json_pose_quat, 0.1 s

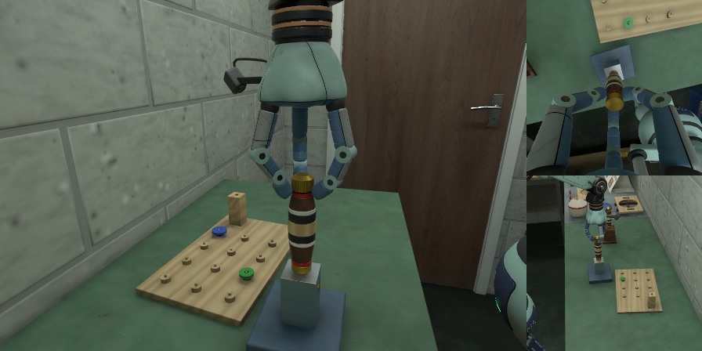R 299 329 1071, -1 -1 -100, -48 -88 1, 27, tips 0 -22 146, 18 11 147, -20 10 146. Base. Camera 133 633 1190, 56 -77 -30, -82 -58 -2
{"arm": {"position": [0.299, 0.329, 1.071], "rotation": [0.005, 0.969, -0.245, -0.002], "gripper": 0.027, "thumb": [0.000, -0.022, 0.146], "index": [0.018, 0.011, 0.147], "middle": [-0.020, 0.010, 0.146]}, "base": [0.000, 0.000, 0.000]}

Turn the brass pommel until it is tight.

{"arm": {"position": [0.299, 0.329, 1.070], "rotation": [0.005, 0.995, -0.097, -0.001], "gripper": 0.029, "index": [0.020, 0.012, 0.147], "middle": [-0.020, 0.011, 0.146]}}
